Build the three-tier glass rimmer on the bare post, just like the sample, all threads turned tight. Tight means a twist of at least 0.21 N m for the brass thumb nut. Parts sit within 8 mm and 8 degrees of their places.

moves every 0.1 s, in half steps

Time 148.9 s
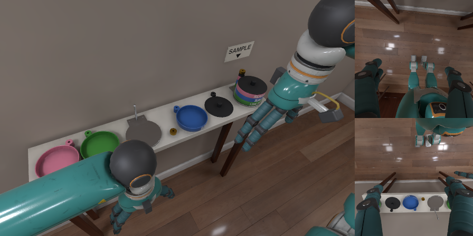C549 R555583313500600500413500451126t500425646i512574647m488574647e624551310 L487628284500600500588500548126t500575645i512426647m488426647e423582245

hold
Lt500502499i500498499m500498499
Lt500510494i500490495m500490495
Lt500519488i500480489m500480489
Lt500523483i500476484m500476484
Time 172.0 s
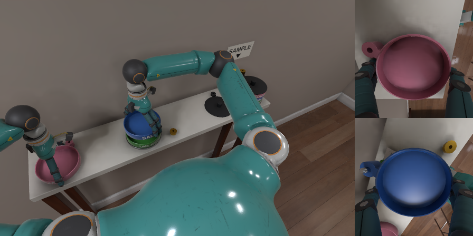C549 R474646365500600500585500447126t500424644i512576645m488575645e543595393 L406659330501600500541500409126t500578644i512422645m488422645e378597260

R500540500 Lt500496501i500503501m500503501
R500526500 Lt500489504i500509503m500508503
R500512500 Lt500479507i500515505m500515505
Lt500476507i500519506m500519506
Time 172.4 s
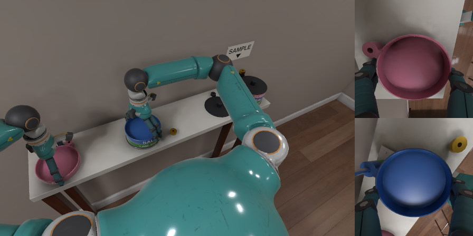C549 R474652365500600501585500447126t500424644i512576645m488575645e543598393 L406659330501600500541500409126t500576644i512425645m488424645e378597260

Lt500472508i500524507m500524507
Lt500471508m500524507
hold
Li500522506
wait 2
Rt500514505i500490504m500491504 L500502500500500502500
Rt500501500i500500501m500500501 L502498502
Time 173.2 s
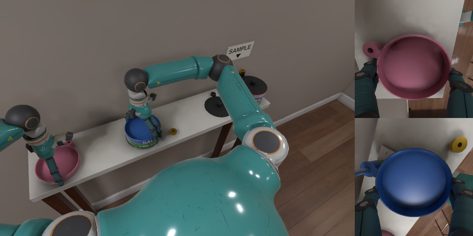C549 R474653365500600501585500447126t500424644i512576645m488575645e543598393 L406659330501600500541500409126t500577644i512426646m488425645e378598260

R500498500t500499500i500501500m500501500 L518480507500496500500
Rt500498500i500501500m500501500 L539462516500492500500e504488532
R500494500t500497499i500502499m500502499 L572454530500486500500
R500488500t500494496i500506496m500505496 L598456541502480500500
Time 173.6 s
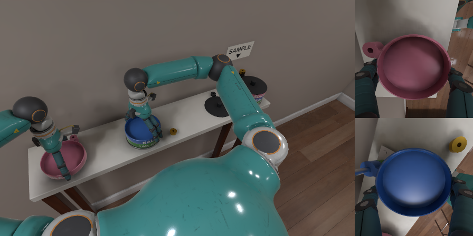C549 R474652365500600500585500447126t500420643i512579644m488579644e543598393 L414652334500600500546500411126t500576645i512426646m488425645e379596267

R500464502t500489492i500510493m500509493 L612458544502476500500
R504438504t500492495i500507495m500507495 L612460544500472500500e528490611
R527420513t500496497 L612462544500468500500e540484612
R555422527 L612464544500468498500e550480608
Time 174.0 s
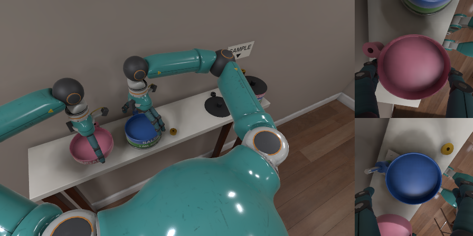C549 R476640366500600501585500447126t500411637i512587639m488587639e545592393 L438644343500600500563500422126t500576645i512426646m488425645e385595290

R584450544500502500500t500501500 L614464544500468498500
R605486555 L614462544500468498500
R613510560500506500500i500499500 L612462544500472500500
R613518560500510500500 L608462543502476500500
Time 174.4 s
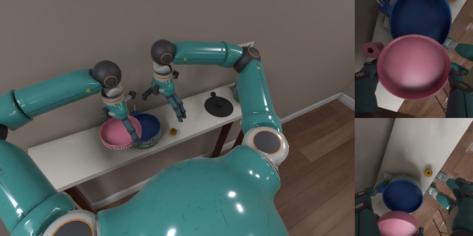C549 R496635378500600501584500445126t500412637i512587638m488587639e568590394 L463636352500600500579500438126t500576645i512426646m488425645e399590312

R611522558500512500500e627506477 L590470535502482500500
R611524558500512500500e622502466 L567476527500488498500e554476539
R611526558500514498500e614502458 L537486514500494498500
R609526558500514498500e604498451
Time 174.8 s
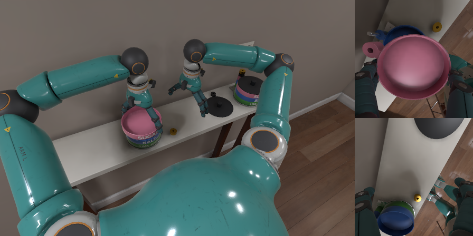C549 R520640390500600501578501438126t500412637i512586638m488587639e595591387 L478631358500600500584500446126t500576645i512426646m488425645e412585322

R609526558500514500500
R609524560500514500500
R609524560500512500500
R607522559500512500500
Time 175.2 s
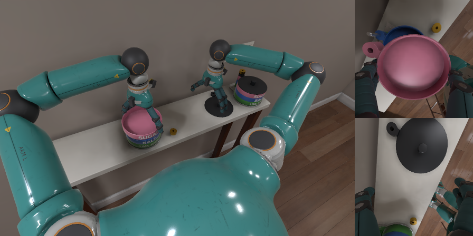C549 R544645403499600500572500430126t500412637i512586638m488587639e613590375 L478631358501600500584500446126t500576645i512426646m488425645e412585322

R591514547
R566508535500506498500
R533504518
R510502505
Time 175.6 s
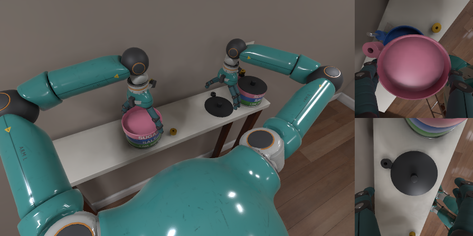C549 R558648411500600499568500427126t500412637i512586638m488587639e620589368 L478631358501600500584500446126t500576645i512426646m488425645e412585322

hold
R500500500
hold
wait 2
Rt500506505i500493505m500491506 L497500514
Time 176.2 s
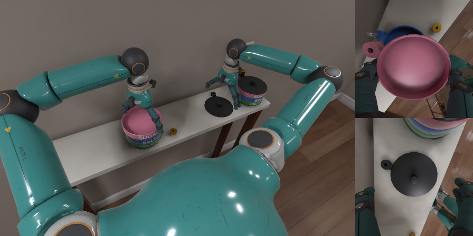C549 R559648411500600500568500427126t500412637i512586638m488587639e620589368 L478631358501600500584499446126t500576645i512426646m488425645e412585322

Rt500510507i500490507m500488508 L493500526
Rt500511507i500490507m500488507 L492502534
Rt500512505i500488505m500486504 L492504534
Rt500510502i500487502m500486501 L495506524
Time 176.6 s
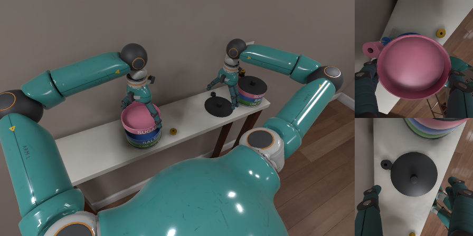C549 R559648411500600500568500427126t500422644i512577645m488576646e620589368 L476631364501600500584499446126t500576645i512426646m488425645e413587324

Rt500507501i500488501m500488500 L497506514
Ri500488500m500489500 L498508508
Rt500504500i500488500m500488500 L500510504
Rt500510500i500489500m500488500 L500512500
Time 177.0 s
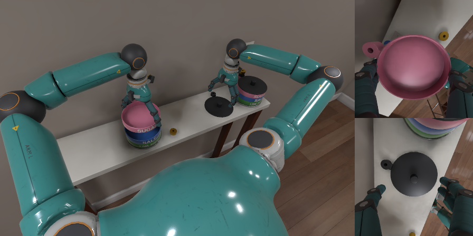C549 R559648411500600500568500427109t500432646i512559647m488557647e620589368 L476633367501600500584499446126t500576645i512426646m488425645e414588324

Rt500510500i500488500m500488500 L500512498
Rt500510500i500488500m500488500 L500512500
Rt500509500i500488500m500488500 L500512500
Rt500509500i500488500m500488500 L498510502t500469508i500521506m500521506
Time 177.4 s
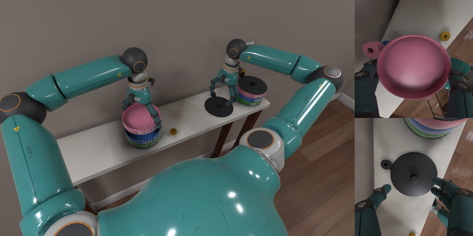C549 R559648411500600500568500427085t500443646i512546647m488544647e620589368 L476635366501600500584500446126t500577644i512426646m488425645e413589325

Rt500509500i500488500m500488500
Rt500510500i500488500m500494500 L496500500
Rt500510500i500495500m500495500 L496502498500500500500
Rt500510500i500495500m500496500 L500500498
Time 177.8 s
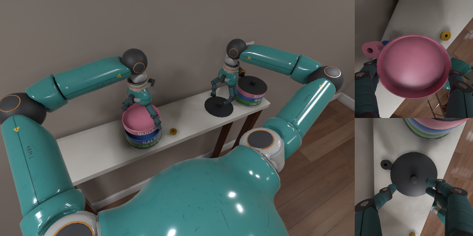C549 R559648411500600500568500427059t500456646i512532647m488532647e620589368 L476636366501600500584500446126t500577644i512426646m488425645e413589324

Rt500511500 L502500498
Ri500499500m500499500 L502500502
R500504500t500506499i500494499m500494499 L502500504
R498526500i500499500m500499500 L498500504
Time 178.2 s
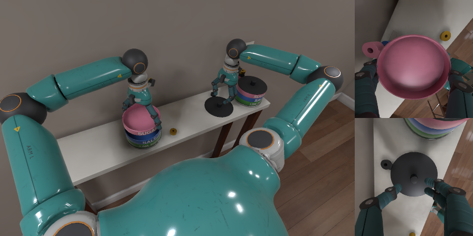C549 R559648411500600500568500427047t500466646i512530647m488530647e620589368 L476636366501600500584500446126t500576645i512426646m488425645e413589325

R498550500t500507499i500495499m500496499 L496500502
R498558500500498500500t500502500i500502500m500502500
R498550502 L498502500
R498528500
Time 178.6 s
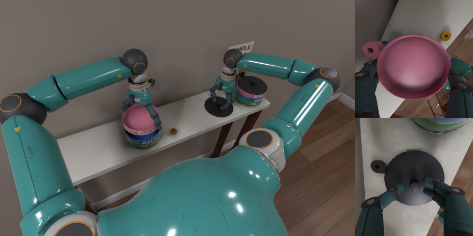C549 R558659411500600500569500427040t500470645i512528646m488528646e619591369 L476637366501600500584499446126t500576645i512426646m488425645e413590325

R500510500i500501500 L498504500
R500504500
Ri500501501
Rm500501501
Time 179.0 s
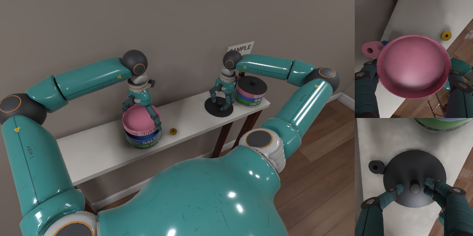C549 R558659411500600500569500427041t500470645i512528646m488528646e619591370 L476637366501600500584500446126t500577645i512426646m488425645e413590325

hold
Rt500503501i500497501m500497501 L500504502
Rt500504500i500496500m500496500 L500522502496500502500
Rt500505500i500495500m500495500 L500540502494500502500
Rt500506500i500495500m500495500 L500538502496498502500
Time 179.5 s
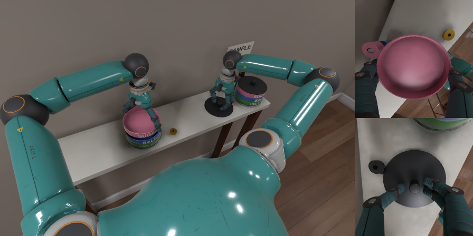C549 R558659411500600500569500427037t500472646i512527647m488526647e619591370 L476640366500600499584500445126t500576645i512426646m488425645e414592326

Ri500495500m500495500 L500526500
Rt500505500i500495500m500495500 L500512500
Rt500505500i500495500m500495500
R502506500500500500500t500506500i500495500m500495500
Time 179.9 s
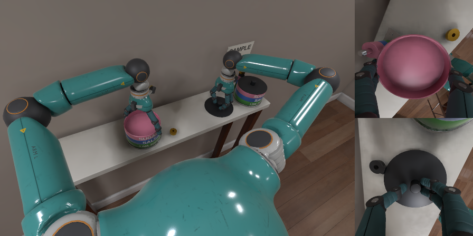C549 R558659412500600500569500427025t500478646i512521646m488520646e619591370 L476645366499600498584499446126t500577645i512426646m488425645e413594326

Rt500505500i500495500m500495500
Rt500506500i500495500m500495500
Rt500506500i500498500m500495500
Rt500506500i500501500m500495500
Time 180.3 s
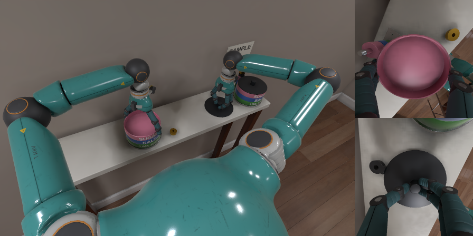C549 R558659412500600501569501427015t500484646i512518647m488515647e620591369 L476645366499600498584499446126t500577645i512426646m488425645e413594326

Rt500501500m500498500
Rt500508496i500492497m500494497
Rt500517492i500484495m500487495
R500502498t500523488i500480492m500483492 Lt500476507i500515505m500516505
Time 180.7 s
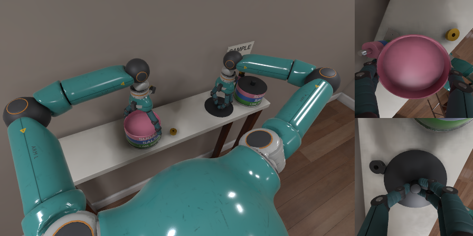C549 R558659412500600500569501427011t500486645i512516646m488512646e620591369 L476645366499600498584499446126t500577645i512425646m488425645e413594326

R490478493i500482493m500484493 Lt500492503i500505502m500505502
R473454483500498500500i500482493 L500500502t500501500i500499500m500499500
R444444465500496500500t500519491i500484494m500488495 Lt500502499i500498500m500498500
R419446446500494500500t500516493i500486495m500490496e464498534 L500498500t500502498i500498499m500498499
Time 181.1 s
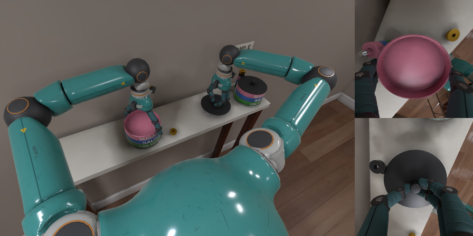C549 R550650406500600500570500429010t500487645i512516646m488511645e618590371 L476645367499600498584500446126t500580643i512422645m488422645e414594326

R405454439500492500500t500518491i500484494m500489495e452500545 L500496500t500503498i500497499m500497499
R403460437500490500500t500520490i500482493m500487494e439504551 L496492498t500510493i500490493m500490493
R403466437498490500500t500521489m500486494e429506554 L481480485m500491494
R403468437498490500500e415504554 L462466466t500505496i500494495
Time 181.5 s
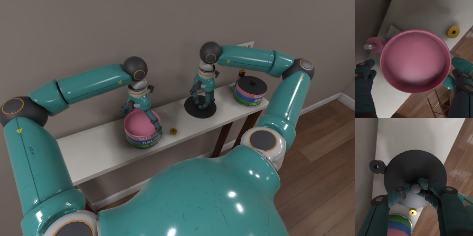C549 R529642393500600500575500434010t500487645i512516646m488511645e605591381 L473641364499600498584500446126t500588637i512414639m488414639e412593325

R401468435500490500500e406498551 L439460445t500501499m500498498
R399470435500488500500e398492545 L420464430
R399474435500488500500 L412470420500500500500
R399476435500490500500 L410472419
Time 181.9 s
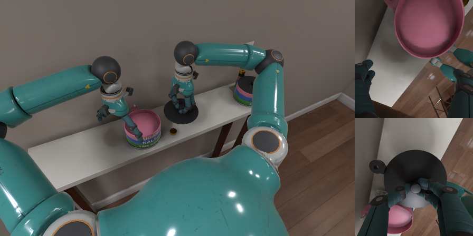C549 R510637380500600501580500440010t500487645i512516646m488511645e583590391 L459635352499600499584500446126t500588637i512413638m488413638e398589310

R399478435500490500500 L410476419500500500500e430486389
R401478435498490500500 L410474421
R401480435498492502500 L410472421500500500500
R403484439500494502500 L414474424
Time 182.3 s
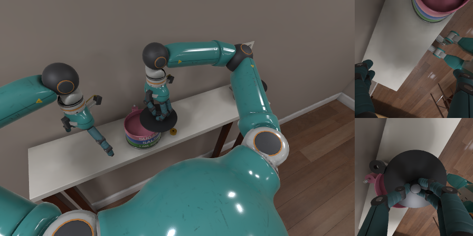C549 R486632364500600500584500446010t500487645i512516646m488511645e557587393 L437628332500600500584500446126t500588637i512413638m488413638e385587285

R417494448500494500500 L431478437500500500500
R440502461 L450484455
R469504482500498502500 L473492477
hold
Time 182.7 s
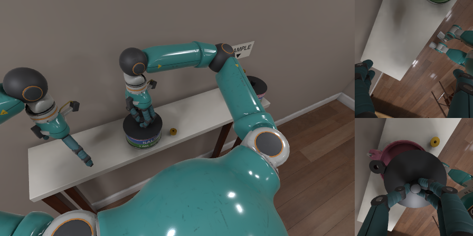C549 R475632357501600501585500448010t500487645i512516646m488511645e541586390 L428626324500600500584500446126t500588637i512413638m488413638e381586268

hold
R502500500
L500500500
hold
hold
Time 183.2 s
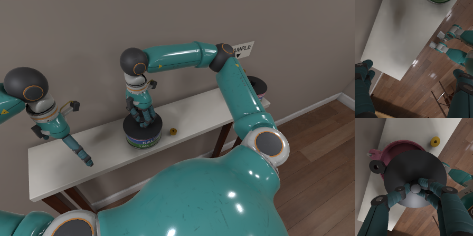C549 R475632357500600500585500448010t500487645i512516646m488511645e541586390 L428626324500600500584500446126t500588637i512413638m488413638e381586268

hold
hold
R497500514t500521490i500481492
R493500528500498498500e504496500
R492502534
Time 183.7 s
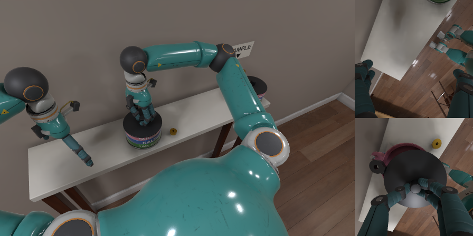C549 R475632360501600500586500448010t500487645i512516646m488511645e541586391 L428626324500600500584500446126t500588637i512413638m488413638e381586268

R492502534500498498500
R493506526500498498500
R497508516
R498510508
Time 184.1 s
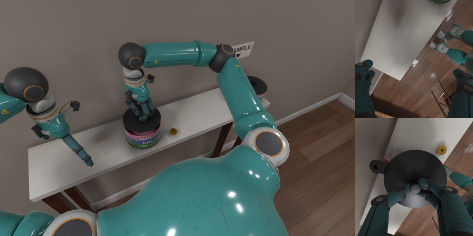C549 R473633365502600500586498449010t500487645i512516646m488511645e542587391 L428626324500600500584500446126t500588637i512413638m488413638e381586268

R500510502
R500510500
R500512500
R500512500
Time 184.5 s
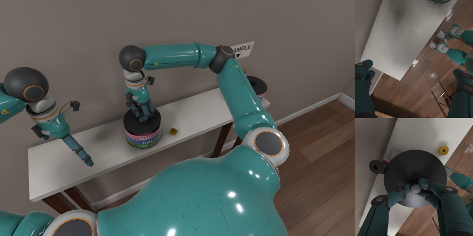C549 R473635366502600500586499449010t500487645i512516646m488512646e542589391 L428626324500600500584500446126t500588637i512413638m488413638e381586268

R500512500
R498508502
hold
R498502500
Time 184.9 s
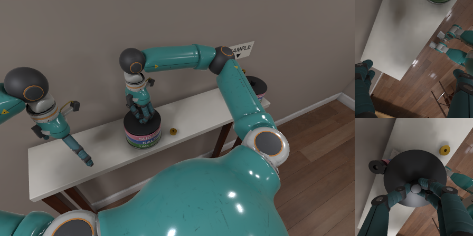C549 R473637366502600500586499449010t500487645i512517646m488512646e542589391 L428626324500600500584500446126t500588637i512413638m488413638e381586268

R498502498
R500502498
R504500498
R504500502
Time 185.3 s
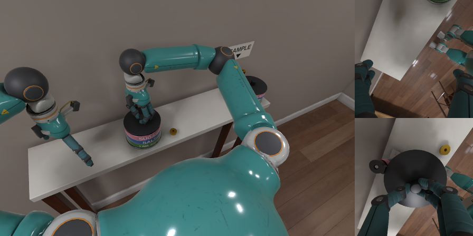C549 R473637366502600501586499449010t500487645i512517646m488512646e542590391 L428626324500600500584500446126t500588637i512413638m488413638e381586268

R502500504
R498500504
R496500502
hold
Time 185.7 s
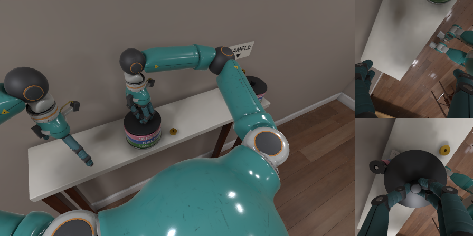C549 R473637366502600500586499449010t500487645i512517646m488512646e542590391 L428626324500600500584500446126t500588637i512413638m488413638e381586268

R500502500
R500502500
R500504500
R500510500
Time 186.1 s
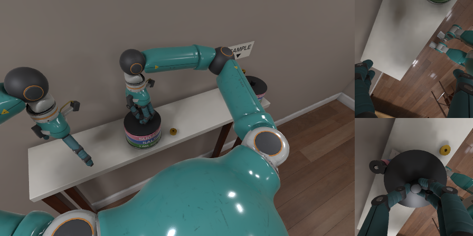C549 R473638366502600500586499449010t500487645i512517646m488512646e542590392 L428626324500600500584500446126t500588637i512413638m488413638e381586268

R500514500
R500510500
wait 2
Rt500510495i500489496m500493497
R500502500t500499500i500499500m500499500
Rt500498500i500501500m500501500
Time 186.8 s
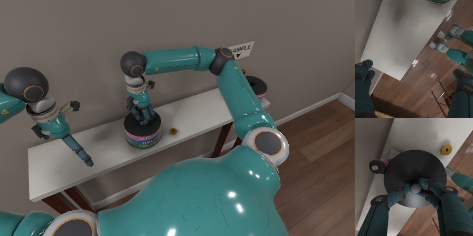C549 R473639366501600500586499449011t500486645i512517646m488512646e542591392 L428626324500600500584500446126t500588637i512413638m488413638e381586268

R498500500t500498500i500503500m500503500
R498498502t500497500i500504500m500504500
R500492502t500491500i500508500m500510500
R508474500500508500500t500486501i500514500m500517500
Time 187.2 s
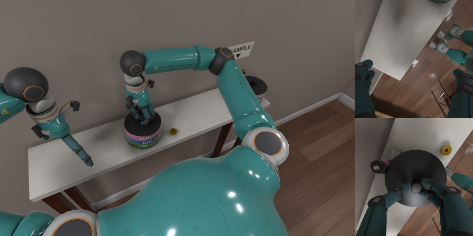C549 R473638366502600500586499449025t500479645i512524647m488519646e542591392 L428626324500600500584500446126t500588637i512413638m488413638e381586268

R520458501500520500500i500511500
R550464503500538500500i500504500m500508500
R580486506500554500500t500497500i500499500m500502500
R592514507500566502500
